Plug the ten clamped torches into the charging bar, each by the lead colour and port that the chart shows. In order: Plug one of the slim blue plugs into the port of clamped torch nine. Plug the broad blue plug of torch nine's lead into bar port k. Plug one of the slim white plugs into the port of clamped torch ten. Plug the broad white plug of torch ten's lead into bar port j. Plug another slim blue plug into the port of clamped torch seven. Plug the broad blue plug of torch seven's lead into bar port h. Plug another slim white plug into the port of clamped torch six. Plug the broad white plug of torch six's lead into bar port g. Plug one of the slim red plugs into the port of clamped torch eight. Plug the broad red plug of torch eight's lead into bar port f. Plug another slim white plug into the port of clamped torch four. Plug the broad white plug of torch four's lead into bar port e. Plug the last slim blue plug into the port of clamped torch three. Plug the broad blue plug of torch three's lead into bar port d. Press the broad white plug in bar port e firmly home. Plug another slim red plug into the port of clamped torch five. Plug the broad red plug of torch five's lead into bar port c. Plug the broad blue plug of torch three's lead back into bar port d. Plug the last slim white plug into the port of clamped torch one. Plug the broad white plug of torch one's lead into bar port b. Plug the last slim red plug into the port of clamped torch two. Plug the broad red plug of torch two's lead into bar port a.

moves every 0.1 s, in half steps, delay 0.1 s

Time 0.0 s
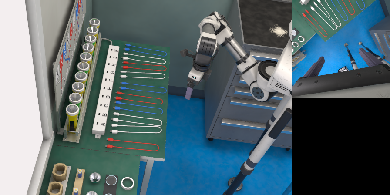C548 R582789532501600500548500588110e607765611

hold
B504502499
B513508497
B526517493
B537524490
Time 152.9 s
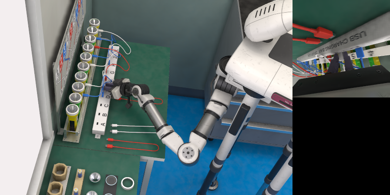C548 R490858591428547551442501418017e585847489

R497518500
R499510502
R499506502
R500502500498500496510
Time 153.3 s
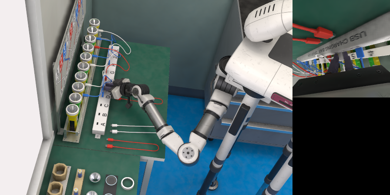C548 R490858591429549551442501418017e585846489

R500502500498500499508
hold
hold
hold
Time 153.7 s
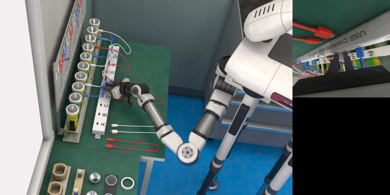C548 R490858591429549550442500418023e584845489

hold
R501500498
R517490488
R534476476e527478473
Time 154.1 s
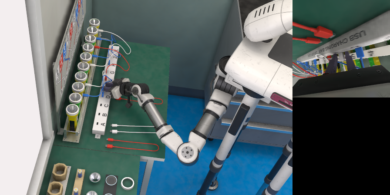C548 R490858590429550550442500418025e586845488

R546460467493502502500
R550450468485508506500
R542440482459524516500
R530438498432538525500
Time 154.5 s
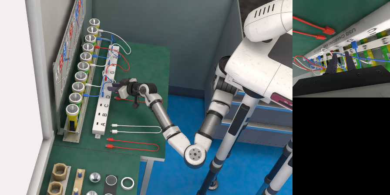C548 R500849584429551549439491421025e590831479

R521458509418546530500e450332486
R519482512415552530500
R520496510415556527500
R520502510415558524500
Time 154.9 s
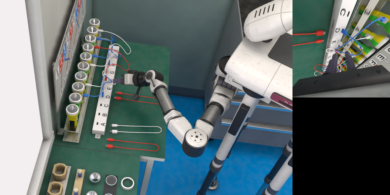C548 R505842585432561540427444461025e582804479

R520502510417560521500e469354552
R518502509418562517500e472400549
R518502509418564514500e468470531
R518506509420566511500e464498530
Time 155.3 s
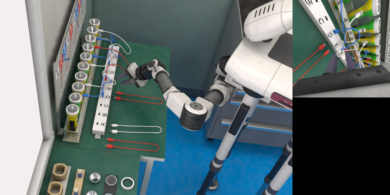C548 R509842587436571528438430536025e575776488

R518514509421568509500e461502530
R519524508422568505500e459498536
R513552503432560502500e456516537
R507574501444552499500e457516538
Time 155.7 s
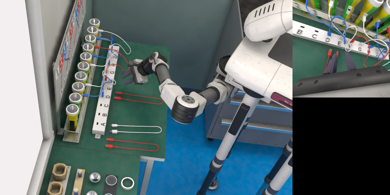C548 R514847589441580512483473595025e564778496

R503572500460538499500e466508534
R501552498476524499500e477506523
R501528498488512499500e488504516
Re496500505
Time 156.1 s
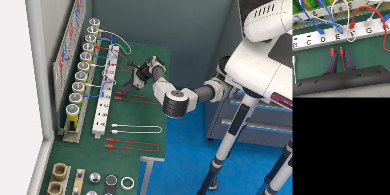C548 R514860589443582505508499600025e559779502

hold
hold
hold
R490510503
R480520502500498500500
